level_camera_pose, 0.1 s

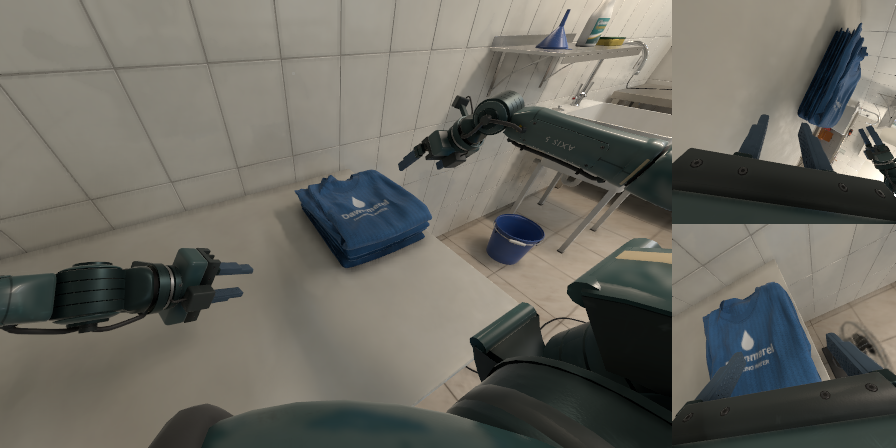R 223 282 573, -31 76 57, 94 14 32, 110. L -185 381 284, 52 64 57, 43 -77 47, 41. Base. Head -28 40. Camera 1295, 0 64 77, 100 0 0
R556570393469576557594514532110 L454595321552564557543423547041 B500500500 E500500

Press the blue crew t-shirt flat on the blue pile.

R558571392469576557592508539110
